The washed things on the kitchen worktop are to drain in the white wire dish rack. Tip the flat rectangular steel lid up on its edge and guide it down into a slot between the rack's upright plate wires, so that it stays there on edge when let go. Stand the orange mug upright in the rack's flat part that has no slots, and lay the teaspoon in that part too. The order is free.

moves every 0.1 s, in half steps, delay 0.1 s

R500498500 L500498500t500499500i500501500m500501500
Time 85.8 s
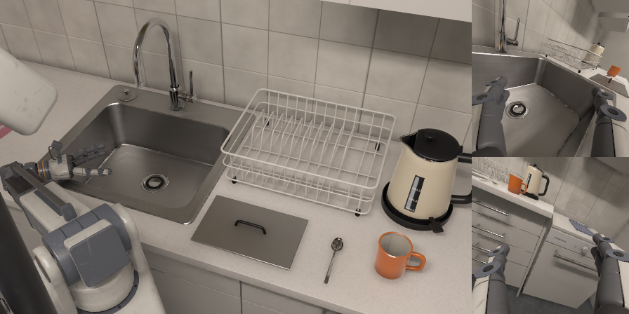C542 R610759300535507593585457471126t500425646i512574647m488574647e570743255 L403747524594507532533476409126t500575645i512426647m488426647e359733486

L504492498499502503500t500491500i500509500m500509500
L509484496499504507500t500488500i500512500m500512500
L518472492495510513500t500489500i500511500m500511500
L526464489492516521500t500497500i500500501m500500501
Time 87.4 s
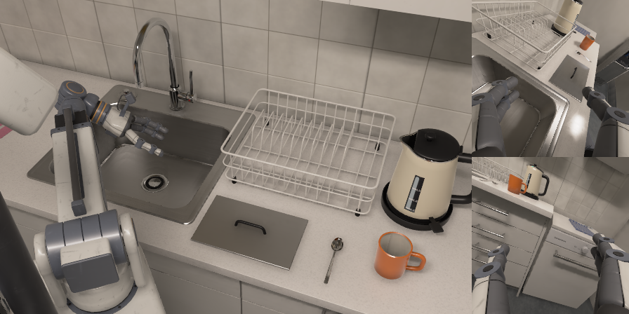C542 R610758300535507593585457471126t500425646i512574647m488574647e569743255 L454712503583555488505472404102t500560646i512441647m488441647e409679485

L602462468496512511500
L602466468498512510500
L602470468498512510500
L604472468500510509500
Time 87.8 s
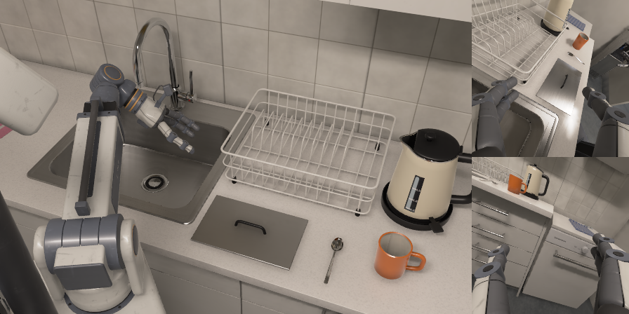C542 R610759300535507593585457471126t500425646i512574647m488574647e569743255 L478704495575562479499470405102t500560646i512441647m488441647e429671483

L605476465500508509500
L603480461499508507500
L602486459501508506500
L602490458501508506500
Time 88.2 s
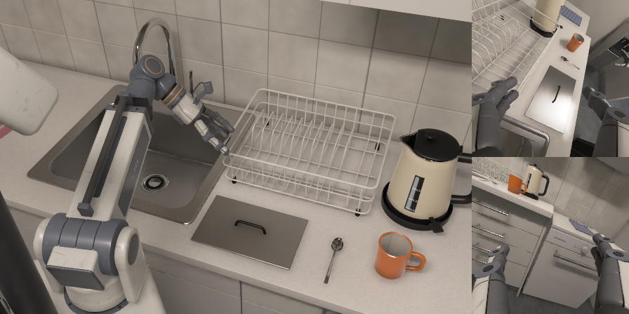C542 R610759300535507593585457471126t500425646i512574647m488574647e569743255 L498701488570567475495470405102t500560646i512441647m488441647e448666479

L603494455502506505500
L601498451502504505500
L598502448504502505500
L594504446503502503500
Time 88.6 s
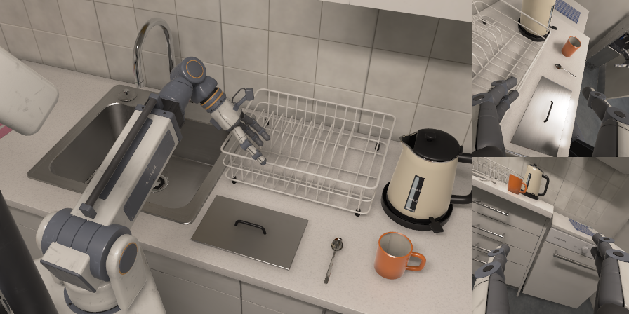C542 R610759300535507593586457471126t500425646i512574647m488574647e569743255 L522701477566571474493472404102t500560646i512441647m488441647e467664472

L592508442503502503500
L592512440505502502500
L590516436504500500500
L587518434506498499500
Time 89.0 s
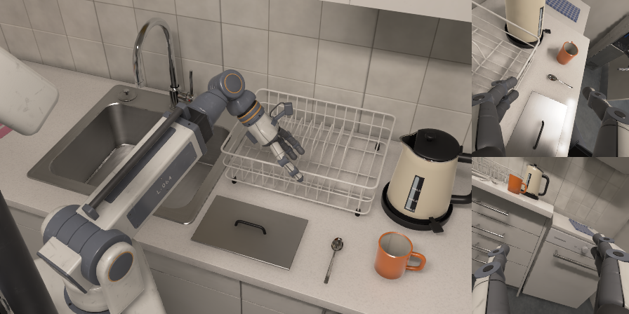C542 R610759300535507593586457471126t500425646i512574647m488574647e569743255 L541704464564573476493474404102t500560646i512441647m488441647e483665462

L584520433506498499500
L583520431508498499500
L581524432508496499500
L581526430510496498500
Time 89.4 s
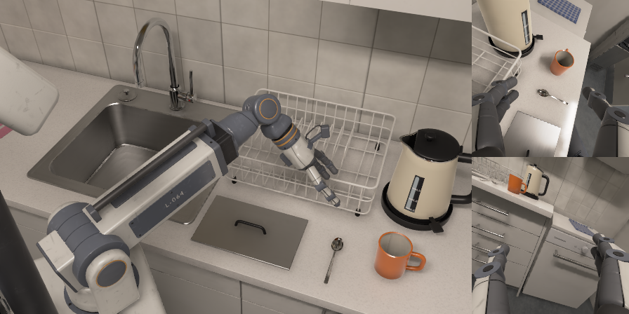C542 R610759300535507593586457471126t500425646i512574647m488574647e569743255 L557709452564574481495479402102t500560646i512441647m488441647e497668449

L579530430513494494500
L577536431515492494500
L570540441518490492500
L558544457523486492500
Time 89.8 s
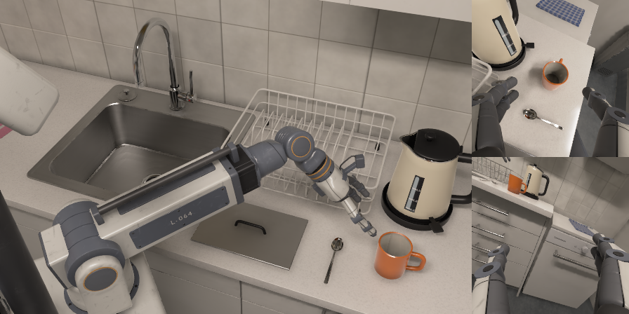C542 R610759300535507593586457471126t500425646i512574647m488574647e569743255 L576718437568573495500492400102t500560646i512441647m488441647e509675433

L542540475520488491500
L525532491
L512520501504498498500
L503508501502500499500
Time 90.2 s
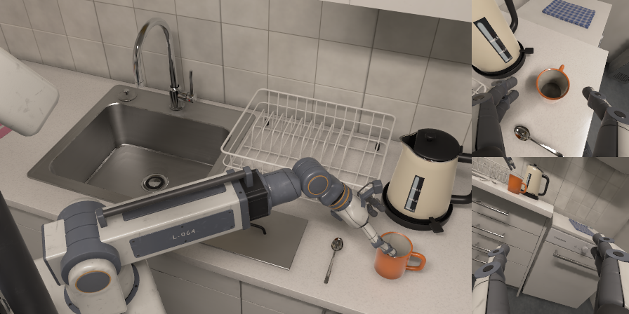C542 R610759300535507593586457471126t500425646i512574647m488574647e569743255 L581724435570571503505499400102t500560646i512441647m488441647e513681426

hold
hold
hold
L499498503
hold
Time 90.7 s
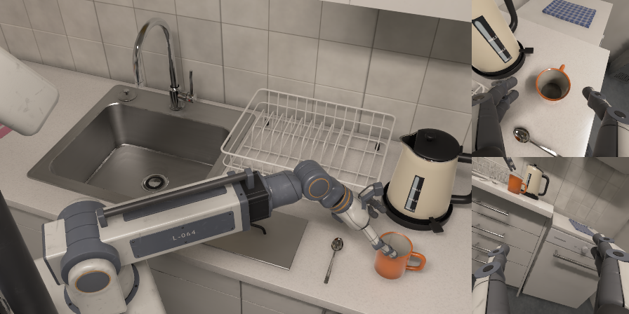C542 R610759300535507593586457471126t500425646i512574647m488574647e569743255 L581724435571571503504500400102t500560646i512441647m488441647e513682426

L497496503
hold
hold
hold
L503510497
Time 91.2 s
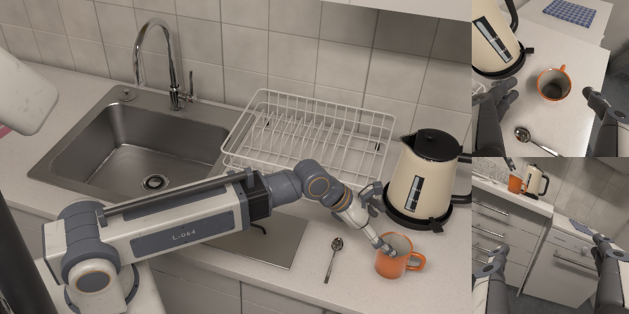C542 R610759300535507593586457471126t500425646i512574647m488574647e570743255 L581724435571571503504500400102t500560646i512441647m488441647e513682426

L508524494
L516540493
L521548493
L522546495
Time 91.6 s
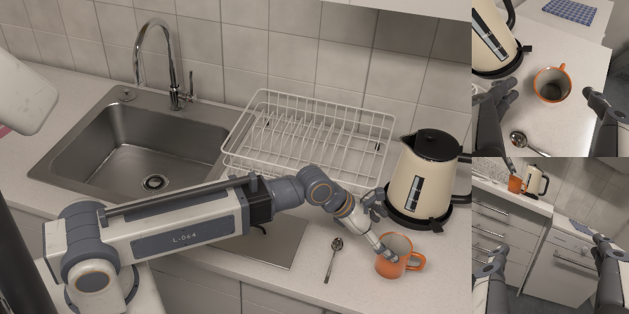C542 R610759300535507593586457471126t500425646i512574647m488574647e569743255 L584732434571571503504500400102t500560646i512441647m488441647e516688425

L519538498
L515530500
L511522500
L504512500
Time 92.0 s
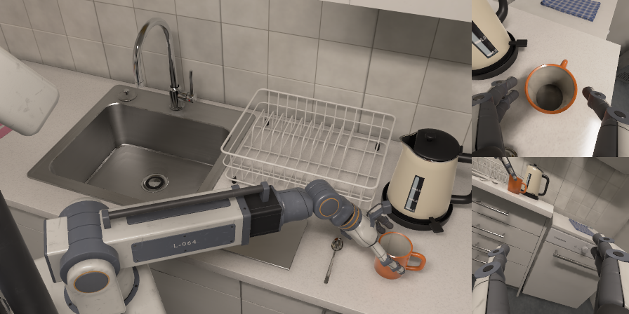C542 R610759300535507593586457471126t500425646i512574647m488574647e569743255 L588739433571571503504500400102t500560646i512441647m488441647e520693425

hold
hold
L498496501
hold
hold
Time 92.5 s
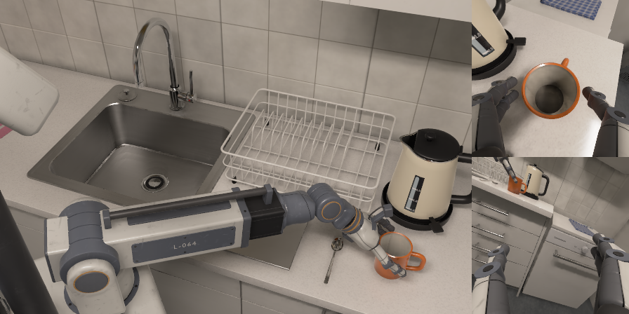C542 R610759300535507593586457471126t500425646i512574647m488574647e569743255 L588740433571571503504500400102t500560646i512441647m488441647e520694425

hold
L497496499
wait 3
Lt500494500i500504500m500504500
hold
Li500504500m500504500
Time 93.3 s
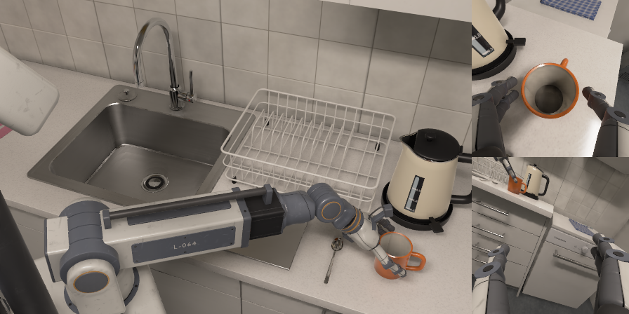C542 R610759300535507593586457471126t500425646i512574647m488574647e570743255 L588739433571571503504500400096t500556646i512443647m488443647e520694425

Li500505500m500505500
hold
Lt500499500i500505500m500505500
Lt500498500i500505500m500505500
Lt500497500i500505500m500505500
Lt500497500i500505500m500505500
Lt500497500i500505500m500505500
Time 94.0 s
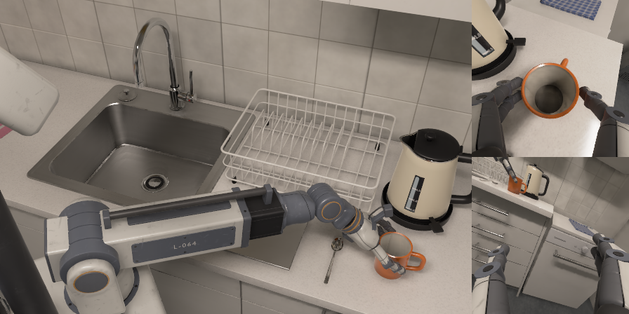C542 R610759300535507593586457471126t500425646i512574647m488574647e570743255 L588739433571571503504500400081t500551646i512453647m488453647e520694425

Lt500497500i500505500m500505500
Lt500496500i500505500m500505500
Lt500496500i500505500m500505500
Lt500496500i500505500m500505500
Lt500496500i500505500m500505500
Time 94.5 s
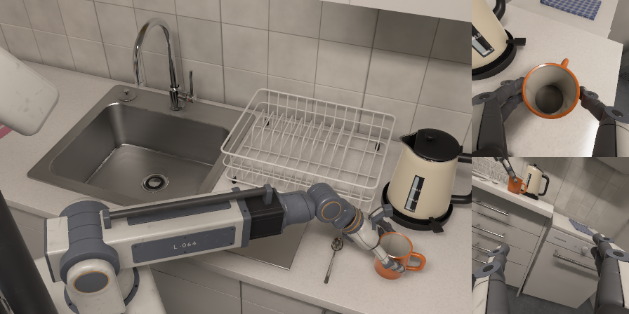C542 R610759300535507593586457471126t500425646i512574647m488574647e570743255 L588739433571571503504500400072t500547646i512458647m488458647e520694425

Lt500496500i500505500m500505500
Li500503500m500503500
Lt500487499i500509499m500509499
Lt500478498i500515498m500515498
Lt500477496i500517497m500517497
Lt500476496i500519497m500519497
Lt500476496m500520497
hold
Li500519497
hold
L498488501500498500500
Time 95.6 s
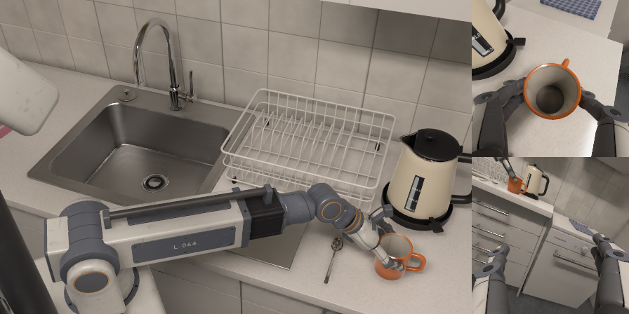C542 R610759300535507593586457471126t500425646i512574647m488574647e570743255 L588739433570571503504500400067t500544645i512460647m488460647e520694425

L498470501500496500500
L492446508500492500500
L484426518499486498500
L476414535499482498500
